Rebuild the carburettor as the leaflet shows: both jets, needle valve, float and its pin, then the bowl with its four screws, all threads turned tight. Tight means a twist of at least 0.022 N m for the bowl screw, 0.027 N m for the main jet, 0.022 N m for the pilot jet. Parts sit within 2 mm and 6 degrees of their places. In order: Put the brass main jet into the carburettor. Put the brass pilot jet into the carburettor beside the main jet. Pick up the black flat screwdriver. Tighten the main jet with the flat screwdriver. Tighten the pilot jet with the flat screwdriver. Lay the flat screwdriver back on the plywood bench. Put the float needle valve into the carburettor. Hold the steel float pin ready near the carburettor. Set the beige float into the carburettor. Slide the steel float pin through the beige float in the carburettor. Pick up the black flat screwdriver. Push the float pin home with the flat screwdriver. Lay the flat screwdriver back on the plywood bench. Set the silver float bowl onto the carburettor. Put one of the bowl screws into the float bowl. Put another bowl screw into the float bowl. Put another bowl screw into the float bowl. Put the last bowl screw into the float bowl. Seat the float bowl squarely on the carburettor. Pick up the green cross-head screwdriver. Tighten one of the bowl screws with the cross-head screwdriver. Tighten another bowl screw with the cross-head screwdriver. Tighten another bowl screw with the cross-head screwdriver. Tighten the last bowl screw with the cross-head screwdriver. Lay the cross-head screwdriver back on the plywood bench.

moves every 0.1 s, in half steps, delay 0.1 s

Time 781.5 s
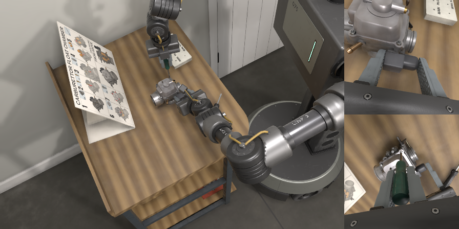C560 R463759450500600500593500536018e487667504 L474791437460557572587500549050e523719336

R506498503498382500500
R503500505500384502500
R501498504500384502500
R501500506500384500500e506490501
R501500506500382500500
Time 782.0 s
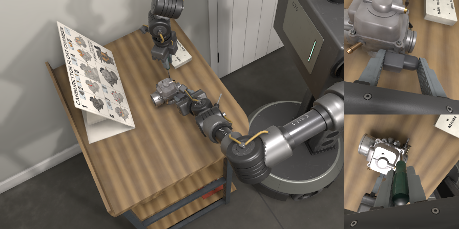C560 R464759451500600500532500595018e489664503 L474791437460557572587500549050e523719336

R501500506500384500500e499502506
R499498506500384500500
R497500506500384500500e497504506
R495500503500384500500
R495500503500392500500e499502504
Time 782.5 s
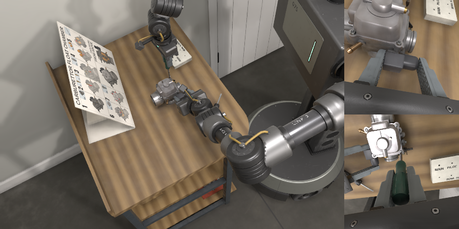C560 R464759453500600500431500572018e489663504 L474791437460557572587500549050e523719336

R498498502500428500500
R500500502500468500500
Re495508505
hold
R500502500
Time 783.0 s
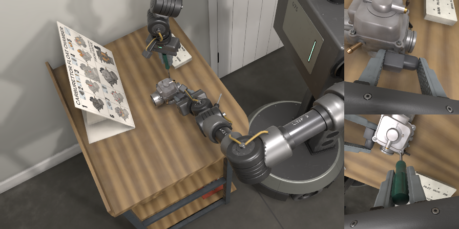C560 R463759453500600500407500538018e489664505 L474791437460557572587500549050e523719336

R500504500
R500506500
R500508500
hold
hold
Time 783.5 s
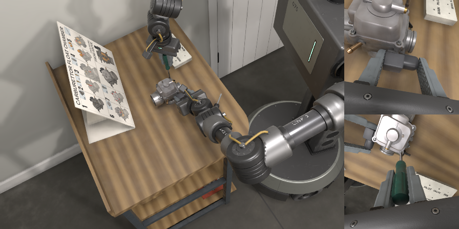C560 R463760453500600500408500538018e488666505 L474791437460557572587500549050e523719336

hold
R502502498500546500500
R503502494500594500500
R503504494500626500500
R501502494498628500500
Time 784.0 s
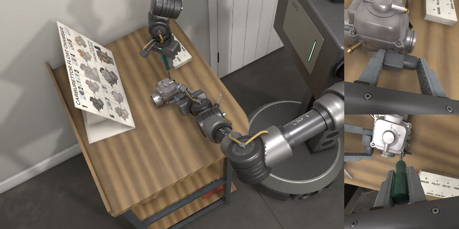C560 R464761453500600501429500570018e487669505 L474791437460557572587500549050e523719336

R501502494498630502500
R501502494498630502500e491522504
R499502492500628500500e496512499
R497502493500630500500e499504496
R497502493500628500500e499504496
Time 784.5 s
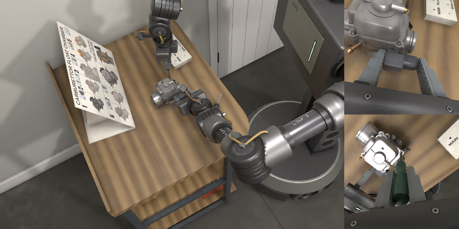C560 R464761451500600500519500598018e485673506 L474791437460557572587500549050e523719336

R497502495500620502500e501496496
R496502497498582502500
R498502498498536500500
hold
hold
